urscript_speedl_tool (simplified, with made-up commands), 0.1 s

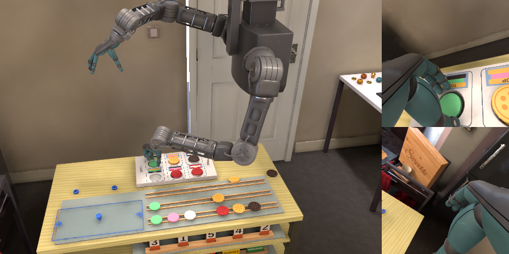R -355 607 1395, 0 100 0, -99 0 -16, 96, tips 15 -12 123, 21 106 124, 4 106 125, -13 107 122. L -181 1054 1354, 1 100 -1, 62 -1 -78, 49, tips 15 -15 124, 24 -78 126, 6 -79 125, -10 -41 61. Base. Camera 1095, 0 54 84, 100 1 0

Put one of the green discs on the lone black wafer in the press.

right: speedl(in_tool([0.000, 0.000, 0.000, 0.00, 0.00, 0.00]), a=5)
right: rq_move(0)
right: set_thumb([0.000, 0.000, 0.000])
right: set_index([0.000, 0.000, 0.000])
right: set_middle([0.000, 0.000, 0.000])
right: set_ring([0.000, 0.000, 0.000])
left: speedl(in_tool([0.034, 0.137, -0.040, 0.00, 0.00, 0.00]), a=5)
left: rq_move(122)
left: set_thumb([0.000, 0.000, 0.000])
left: set_index([0.000, -0.014, -0.001])
left: set_middle([0.000, 0.000, 0.000])
left: set_ring([0.000, 0.000, 0.018])
set_base([0.000, 0.000, 0.00])
